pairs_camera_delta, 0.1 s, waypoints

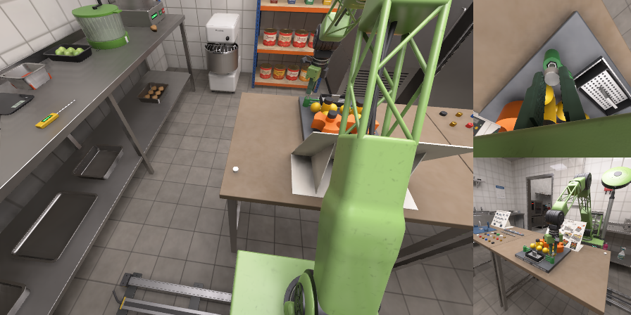R 354 -314 944, 0 64 77, 61 -61 51, 21. Base. Camera 622, 0 -64 -77

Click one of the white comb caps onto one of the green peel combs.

position x=+0 y=+12 z=+14 rotation rx=-0.1 ry=-0.3 rz=+0.2 grip=-21 | base forward=+0 left=+0 turn_left=+0.0
